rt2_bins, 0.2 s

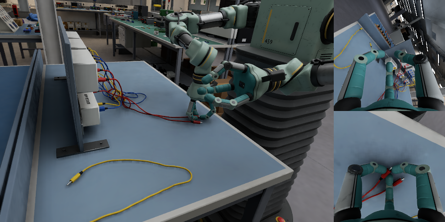R 421 -5 1, -6 2 -100, 18 98 1, 14, tips 0 -16 133, 13 7 133, -12 7 133. L 569 204 215, 98 -14 -10, 10 -1 99, 26, tips 0 21 147, 18 -10 147, -18 -11 147. Base. Camera 861 564 384, -42 -79 -46, -90 43 8

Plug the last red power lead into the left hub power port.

0 128 128 128 128 128 128 239 128 127 128 128 128 128 129 128 128 128 128 128 128 128 128 208 128 128 128 128 128 128 128 128 128 128 128 128
